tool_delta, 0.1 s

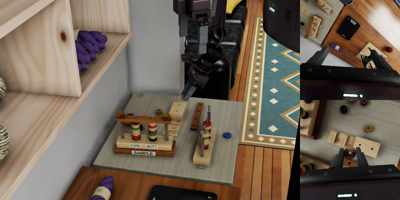R 111 889 1550, -49 87 -8, -14 1 99, 31. L 90 428 1024, 0 100 0, 30 0 -95, 110. Base. Camera 1014, -2 50 86, 100 4 0

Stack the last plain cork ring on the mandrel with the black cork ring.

R517456486494500510469 L500500500500500500500 B500500500
